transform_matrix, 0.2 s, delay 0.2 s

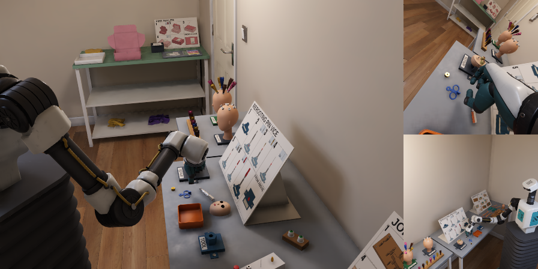R 502 -300 61, 7 6 -100, 86 51 9, 6, tips 18 32 106, 18 62 108, 6 44 70, -10 41 62, -21 39 56. Base. Camera -492 -878 778, 80 42 -42, 45 -89 -4
matrix: -0.509 0.858 0.066 0.502 0.860 0.506 0.064 -0.300 0.022 0.090 -0.996 0.061; gripper: 0.006; thumb: 0.018 0.032 0.106; index: 0.018 0.062 0.108; middle: 0.006 0.044 0.070; ring: -0.010 0.041 0.062; little: -0.021 0.039 0.056
base: 0.000 0.000 0.000

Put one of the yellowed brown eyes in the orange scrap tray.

matrix: -0.510 0.858 0.063 0.502 0.860 0.507 0.067 -0.300 0.025 0.088 -0.996 0.113; gripper: 0.005; middle: 0.006 0.044 0.074; ring: -0.010 0.041 0.066; little: -0.021 0.039 0.059
